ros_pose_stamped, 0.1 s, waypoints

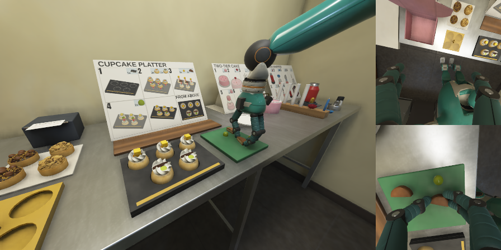R 343 -428 29, 0 1 -100, -97 26 0, 26, tips 0 -22 144, 12 16 145, -12 26 147. L 382 215 412, -1 -1 -100, 0 -100 1, 126, tips 0 75 145, 12 -74 147, -12 -74 147. Base. Head -39 24. Camera 179 -59 234, 71 -58 -41, -63 -77 0
right_pose: {position: {x: 0.3431, y: -0.4277, z: 0.0295}, orientation: {x: -0.609, y: 0.793, z: 0.003, w: 0.002}}
right_gripper: {position: 0.0262}
right_thumb: {thumb_x: 0.0000, thumb_y: -0.0222, thumb_z: 0.1443}
right_index: {index_x: 0.0115, index_y: 0.0162, index_z: 0.1446}
right_middle: {middle_x: -0.0115, middle_y: 0.0259, middle_z: 0.1467}
left_pose: {position: {x: 0.3824, y: 0.2154, z: 0.4119}, orientation: {x: 1.000, y: 0.000, z: -0.003, w: 0.003}}
left_gripper: {position: 0.1261}
left_thumb: {thumb_x: 0.0000, thumb_y: 0.0751, thumb_z: 0.1454}
left_index: {index_x: 0.0115, index_y: -0.0741, index_z: 0.1465}
left_middle: {middle_x: -0.0115, middle_y: -0.0741, middle_z: 0.1465}
base: {forward: 0.0000, left: 0.0000, turn_left: 0.000}
head: {pan: -0.687, tilt: 0.420}

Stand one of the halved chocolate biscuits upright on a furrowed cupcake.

right_pose: {position: {x: 0.3435, y: -0.4273, z: 0.0339}, orientation: {x: -0.608, y: 0.794, z: 0.002, w: 0.001}}
right_gripper: {position: 0.0112}
right_thumb: {thumb_x: 0.0000, thumb_y: -0.0145, thumb_z: 0.1421}
right_index: {index_x: 0.0115, index_y: 0.0161, index_z: 0.1447}
right_middle: {middle_x: -0.0115, middle_y: 0.0139, middle_z: 0.1444}
left_pose: {position: {x: 0.3820, y: 0.2154, z: 0.4117}, orientation: {x: 1.000, y: 0.000, z: 0.000, w: 0.000}}
base: {forward: -0.0001, left: -0.0005, turn_left: 0.000}
head: {pan: -0.673, tilt: 0.414}
